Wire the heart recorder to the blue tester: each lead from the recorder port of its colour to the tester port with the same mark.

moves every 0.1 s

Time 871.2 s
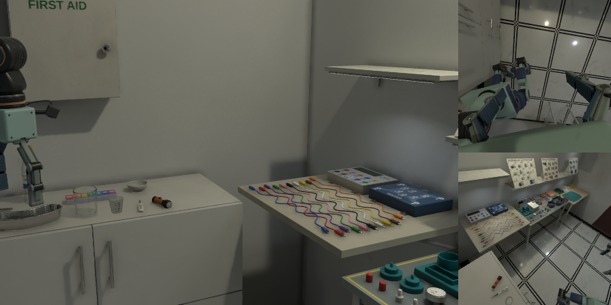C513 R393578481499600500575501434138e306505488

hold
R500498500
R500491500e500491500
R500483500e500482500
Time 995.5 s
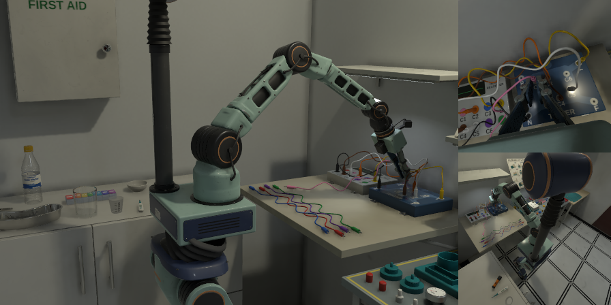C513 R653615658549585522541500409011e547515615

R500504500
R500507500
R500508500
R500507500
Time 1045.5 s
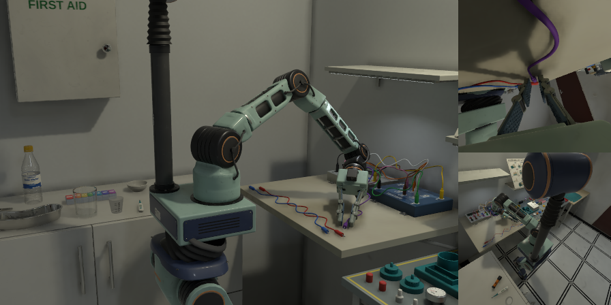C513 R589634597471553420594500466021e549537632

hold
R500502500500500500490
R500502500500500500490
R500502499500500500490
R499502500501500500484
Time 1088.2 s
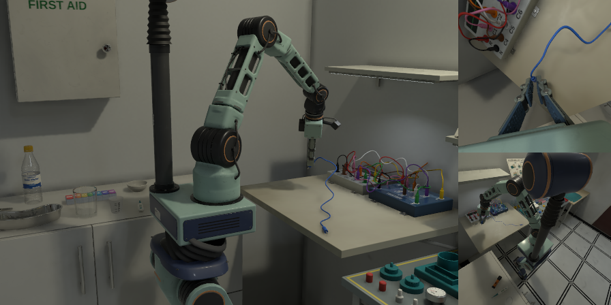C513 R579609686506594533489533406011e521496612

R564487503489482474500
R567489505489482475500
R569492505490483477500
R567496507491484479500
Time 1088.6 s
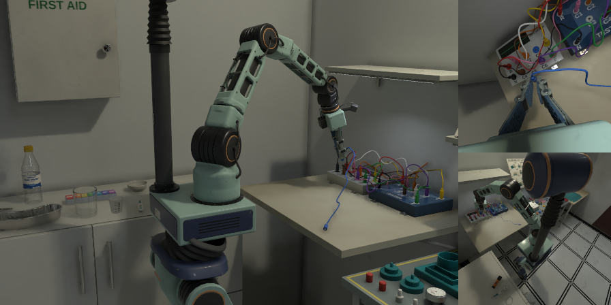C513 R607603688533592523524516404011e524502620

R557505506493487482500
R544515504494489486500
R525525502496493491500
R512530501498497495500
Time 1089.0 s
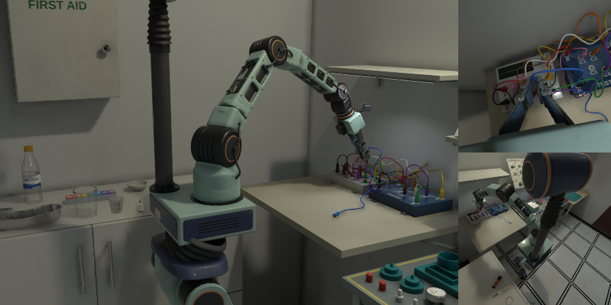C513 R627607690547586522541501409011e531511626

R503525499
R500515499
R499507499
hold
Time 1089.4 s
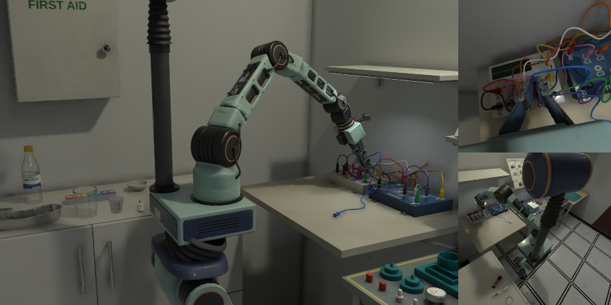C513 R627615690549585522541500409011e532514629

hold
hold
hold
hold
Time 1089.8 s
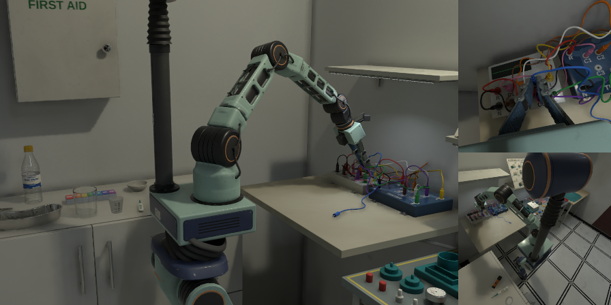C513 R627615690548585522541500409011e532514629

hold
R496501503
R492503505
R493506504
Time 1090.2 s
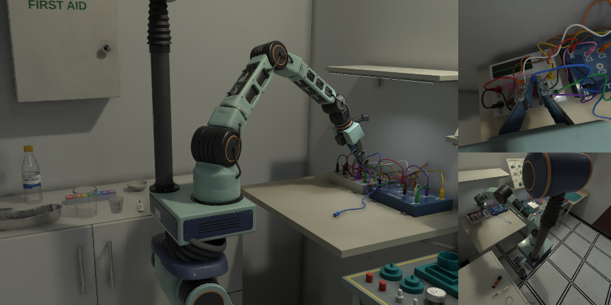C513 R626615691548585522541500409011e531514630

R498510501
R505508498
R509503496
R507500497
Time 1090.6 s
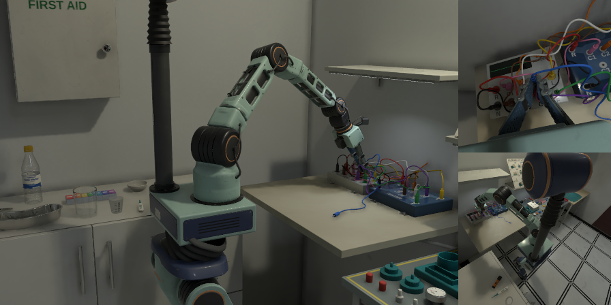C513 R626618691548585522541500409011e532516630

hold
hold
hold
hold
R500503499
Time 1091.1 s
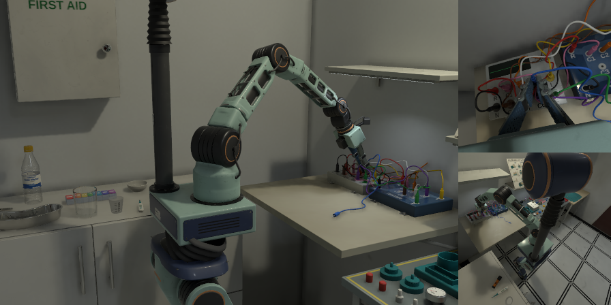C513 R628618691548585522541500409011e533516630

R500506499
R500509500
R500512499
R499514499499500502500
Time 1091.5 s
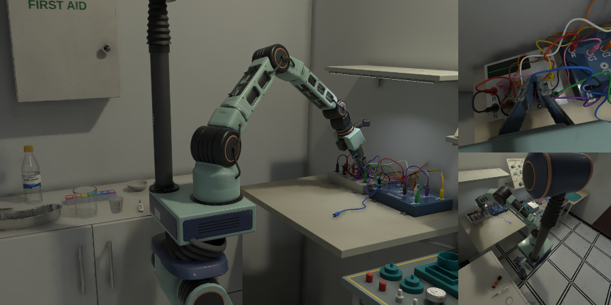C513 R628620691549584522541500409011e533517631

R499516499
R498516498498500503500
R498516498
hold
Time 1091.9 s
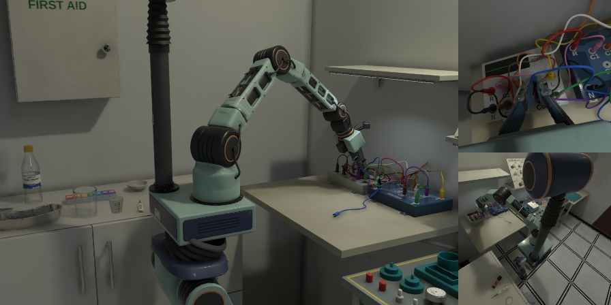C513 R628622691548585522541500409011e534518631

R498511498
R499506499499500501500
R499502500500500500500
R500500500
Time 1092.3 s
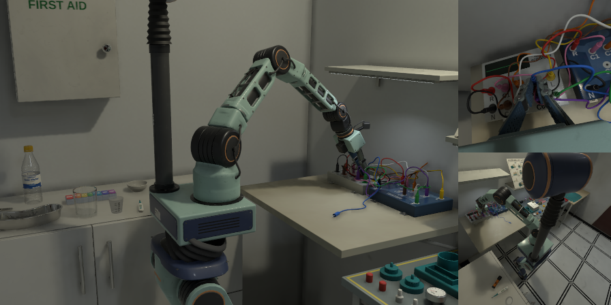C513 R628622691549585522541500409011e534518631

hold
hold
hold
R499500500500500500510
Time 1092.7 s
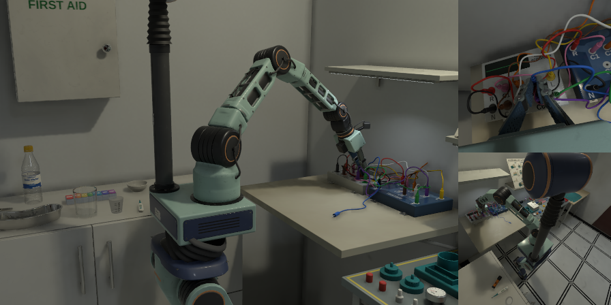C513 R628622691548585522541500409011e534518631

hold
hold
hold
hold
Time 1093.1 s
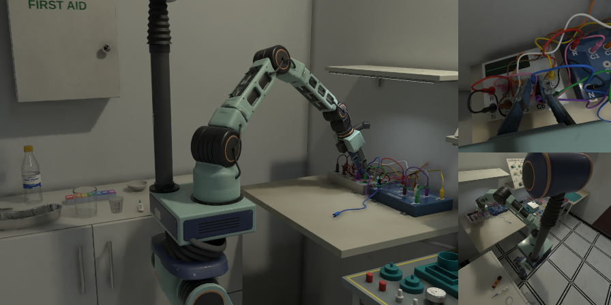C513 R627622691548585522541500409021e534517631

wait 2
R501496500
R501490500
R500478500500500499500
R499469499
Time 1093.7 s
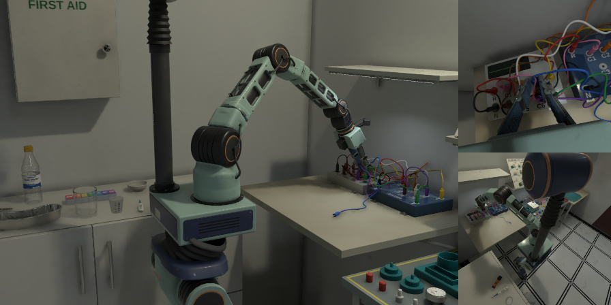C513 R628619690548585522541500409021e533515630

R499461500501500498500
R500460500
R500467501
R500479500
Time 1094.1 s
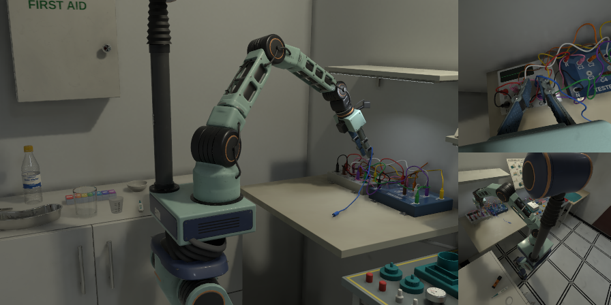C513 R627602690550583523541500409021e529509625

R500490500500500499500
hold
hold
hold
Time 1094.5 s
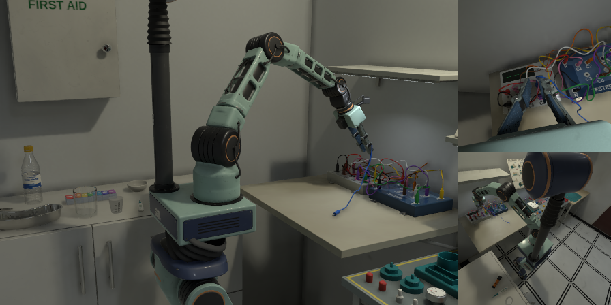C513 R627599690551583523541500409021e528508625

hold
R494500496498499503500
R486499491496498506500
R473499480491496511500
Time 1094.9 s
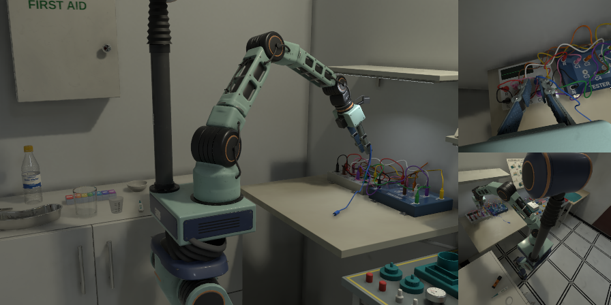C513 R625599688547586521543499410021e528507623

R462501468487494516500
R458505456484493519500
R458510448482493520500
R462518445481493521500
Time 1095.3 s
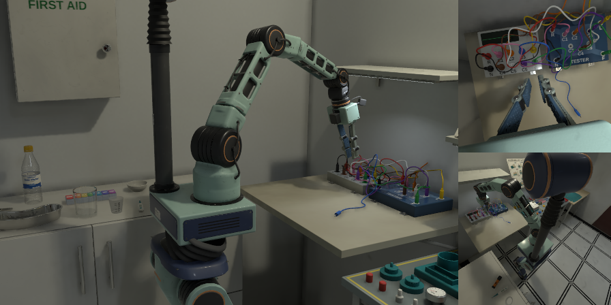C513 R607601671522597504553491415021e528502617

R466525443481492522500e513508500
R473532443481492523500e521517506
R480536444481493525500e531528511
R490537451480492526500
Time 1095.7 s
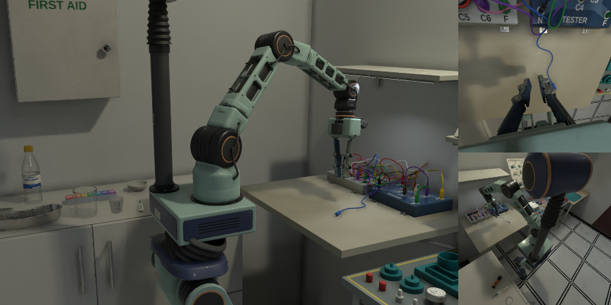C513 R596611650495598481564489424021e536508618

R497537458479491527500
R501531470479491527500
R503523479480492525500
R502516487484494519500
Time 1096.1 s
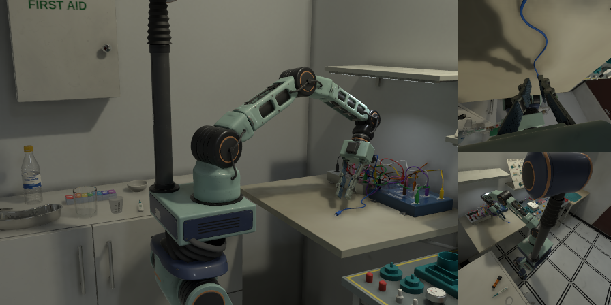C513 R596625633461576448577497437021e555538626

R500509493490496512500
R498504497495497506500
R499502499
hold
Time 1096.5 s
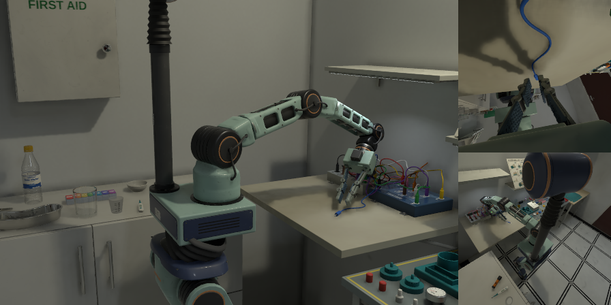C513 R596628631455566439580500440021e559551628

hold
R498501495
R494502490500499500500
R490505485500498500500
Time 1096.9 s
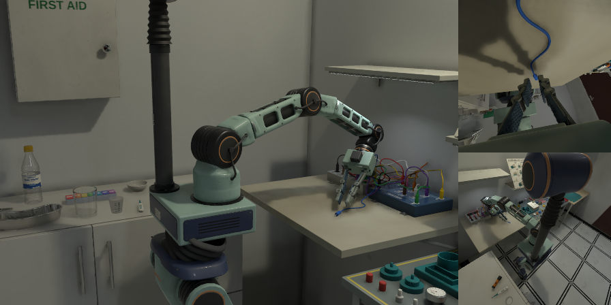C513 R594628629455565439581500441021e558548628

R489507482500497500500
R491510485
R493511490
R496510495
